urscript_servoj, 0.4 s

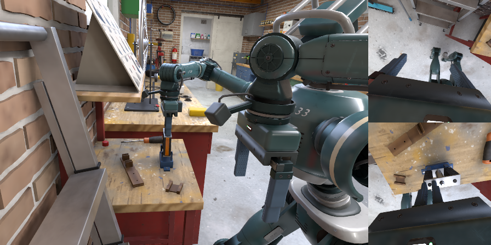R joints 115 49 -104 109 -73 90 -125, 427 -209 143, 0 0 -100, 5 -100 0, 12. L joints -11 126 35 123 -50 86 -133, 321 266 227, 0 0 -100, 0 -100 0, 110. Torso joints 302. Base. Camera 491 575 444, -15 -94 -32, -99 13 6
servoj([2.0106, 0.8595, -1.8155, 1.8951, -1.2723, 1.5695, -2.1882]) # right
rq_move(226) # right
servoj([-0.1935, 2.1971, 0.6105, 2.1489, -0.8684, 1.5059, -2.3297]) # left
rq_move(0) # left
set_torso([0.302])
set_base([0.000, 0.000, 0.0000])

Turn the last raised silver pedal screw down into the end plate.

servoj([2.0087, 0.8621, -1.8146, 1.8966, -1.2731, 1.5698, -2.0711]) # right
rq_move(255) # right
servoj([-0.1944, 2.1976, 0.6106, 2.1490, -0.8684, 1.5054, -2.3295]) # left
set_base([0.000, 0.000, 0.0001])
